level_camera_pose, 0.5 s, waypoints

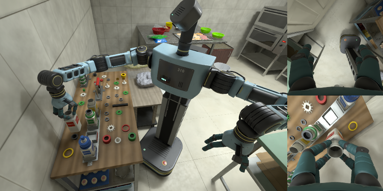R -371 549 452, 0 100 0, -49 0 -87, 15, tips 19 -15 130, 19 16 130, -19 16 130, -19 -16 131. L 330 489 225, 0 100 0, -83 0 56, 112, tips 19 66 131, 19 -66 131, -19 -66 131, -19 66 131. Base. Camera 1628, 3 66 75, 100 -5 0
R407637363500600500451500413015t500500500i500500500m500500500r500500500 L582622306500600500417500556112t500500500i500500500m500500500r500500500 B500500500

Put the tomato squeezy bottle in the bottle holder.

R428644358500600500450500413000t499513495i500478490m500478490r500522490 L583622306500600500417500556112
